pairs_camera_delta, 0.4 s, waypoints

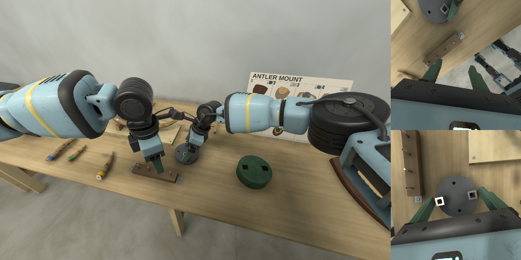R -37 78 598, -42 66 62, 7 -66 75, 106. L -118 92 424, 2 74 67, 45 60 -67, 64. Base. Head 0 42. Camera 1366, 0 -74 -67

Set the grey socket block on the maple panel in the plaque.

R: position x=+0 y=+1 z=+1 grip=-27 | L: position x=+0 y=+0 z=+0
